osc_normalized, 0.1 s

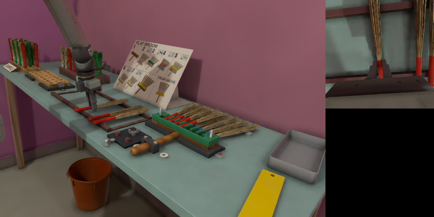R 355 422 28, 13 11 -98, 61 -79 0, 12. Camera 513 -521 373, 13 93 -34, 99 -11 8

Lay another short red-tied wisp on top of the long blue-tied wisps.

[-0.003, 0.001, 0.037, 0.000, 0.000, 0.000, 0.99]
